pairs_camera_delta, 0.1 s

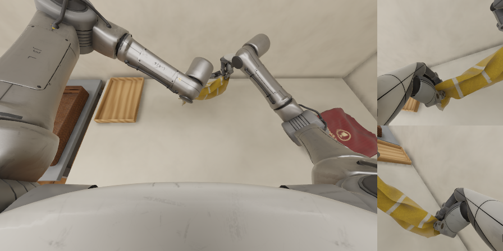R 193 -273 736, 2 48 87, -48 -76 43, 0, tips 16 36 134, 23 49 134, 6 52 135, -11 51 131. L -2 -166 677, 0 49 87, 48 77 -43, 0, tips 18 -49 132, 25 -65 135, 6 -65 135, -11 -62 132. Base. Head 0 60. Camera 740, 0 -49 -87

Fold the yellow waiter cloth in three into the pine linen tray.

R: position x=+10 y=-20 z=-7 rotation rx=+0.5 ry=-2.1 rz=-4.6 thumb thumb_x=+2 thumb_y=+20 thumb_z=-7 index index_x=-2 index_y=-9 index_z=-4 middle middle_x=+0 middle_y=-6 middle_z=-3 ring ring_x=+0 ring_y=+0 ring_z=+0 | L: position x=+20 y=-5 z=-14 rotation rx=-0.1 ry=-2.3 rz=-3.8 thumb thumb_x=+1 thumb_y=-13 thumb_z=-5 index index_x=-2 index_y=+11 index_z=-4 middle middle_x=+0 middle_y=+4 middle_z=-2 ring ring_x=+0 ring_y=+1 ring_z=+0 | base forward=+0 left=+0 turn_left=+0.0 | head pan=-0.1 tilt=+0.0
